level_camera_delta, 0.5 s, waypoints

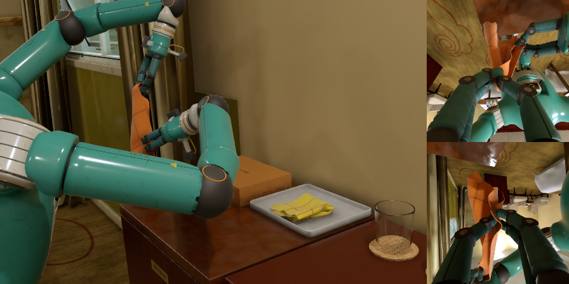R -186 319 1216, -73 43 54, -60 -1 -80, 0, tips 0 -8 147, 12 4 147, -12 4 148. L -199 185 1294, -39 90 -19, 32 -5 -94, 0, tips 0 -1 144, 12 1 144, -12 -5 147. Base. Camera 520, -2 26 97, 100 7 0

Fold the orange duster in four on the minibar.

R496507507508492510501t500508497i500495498m500493497 L509498490498538505500t500473480i500518488m500526485 B500500500
